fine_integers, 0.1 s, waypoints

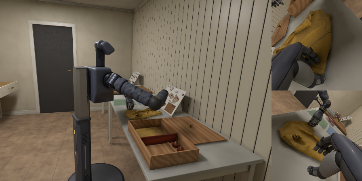R 478 -170 153, 8 26 -96, 8 96 26, 44, tips 15 17 125, 21 77 125, 4 77 125, -12 77 122, -28 79 110. L 486 247 17, 3 -6 -100, 12 99 -6, 36, tips 15 -20 125, 21 -71 126, 4 -72 125, -13 -73 122, -28 -74 109. Base. Camera -450 -1250 605, 55 81 -21, 83 -56 4
47805,-16978,15319,1422,30462,4012,4420,1549,1740,12486,2136,7661,12544,401,7659,12543,-1216,7666,12155,-2753,7858,10958,48593,24733,1660,1815,31019,-908,3631,1532,-1999,12457,2054,-7076,12566,367,-7185,12506,-1273,-7258,12161,-2772,-7433,10921,0,0,0

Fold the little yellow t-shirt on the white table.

47838,-17058,15290,1422,30462,4013,4390,1476,1674,12427,2123,7709,12532,399,7670,12544,-1205,7715,12145,-2742,7856,10959,48424,24124,1660,1845,31012,-1026,2198,1535,-2720,12468,2053,-6141,12573,367,-6403,12509,-1273,-6475,12162,-2779,-6645,10922,12,0,0
